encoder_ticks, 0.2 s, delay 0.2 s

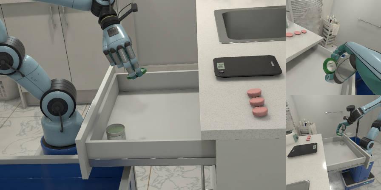R joints 77 -37 11 135 -52 67 118, 160 -311 213, -9 -32 -94, -98 -15 14, 67, tips 18 12 148, 29 97 149, 8 97 149, -12 49 71, -25 48 64. Camera -1082 -517 724, 89 14 -43, 11 -99 -9
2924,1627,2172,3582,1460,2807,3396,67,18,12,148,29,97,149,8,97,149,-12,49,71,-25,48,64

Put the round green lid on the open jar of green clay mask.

3185,1627,2143,3577,1578,2814,3123,52,18,18,148,28,94,149,8,94,148,-12,49,71,-25,48,64
